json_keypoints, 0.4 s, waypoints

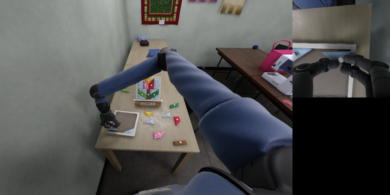R 665 94 45, 0 -1 -100, 45 89 0, 5, tips 0 -16 159, 15 14 160, -15 9 159. Base. Head -17 43. Camera 137 -28 811, 69 -21 -69, -30 -96 0
{"arm": {"points": [664.9, 95.1, 164.9, 659.4, 83.5, 45.0, 670.6, 105.4, 44.9], "thumb": [0.0, -15.8, 158.7], "index": [15.2, 13.9, 160.0], "middle": [-15.2, 8.7, 159.5]}, "base": [0.0, 0.0, 0.000], "head": [-0.301, 0.757]}

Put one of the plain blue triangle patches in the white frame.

{"arm": {"points": [664.5, 93.7, 155.4, 659.1, 83.6, 35.5, 669.8, 102.8, 35.4], "thumb": [0.0, -15.3, 157.5], "index": [15.2, 11.3, 159.0], "middle": [-15.2, 8.6, 159.5]}}
